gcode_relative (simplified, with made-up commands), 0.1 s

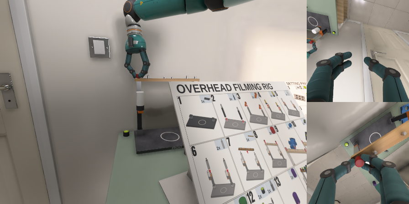R 561 -372 295, -2 -5 -100, -89 -45 4, 11, tips 0 -13 144, 12 15 146, -12 15 146. L 576 -2 532, 38 -18 -91, 42 91 0, 28, tips 0 23 145, 12 -22 147, -12 -22 147. Base. Head -46 11. Camera 170 -67 266, 69 -71 -18, -72 -70 0

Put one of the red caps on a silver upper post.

T1 G91 G1 X0.0 Y0.0 Z0.0 A0.0 B0.0 C0.0 S0.0
T1 M100 (thumb) 0.0 -6.3 2.5
T1 M100 (index) 0.0 4.7 1.8
T1 M100 (middle) 0.0 4.0 1.5
T2 G91 G1 X0.0 Y0.0 Z0.0 A0.0 B0.0 C0.0 S27.9
